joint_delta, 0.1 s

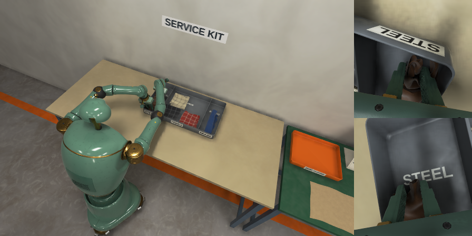R joints 105 6 -65 35 89 -88 -124, 808 -117 37, 44 14 -89, -3 -99 -17, 24. L joints 120 -3 -97 64 124 -86 92, 615 -107 39, 17 -23 -96, 3 97 -23, 24. Torso joints 149. Base. Camera -350 -621 1287, 60 17 -78, 36 -93 7

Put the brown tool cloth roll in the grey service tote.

R509497503496499496499500 L510501506499512488503500 B500500500
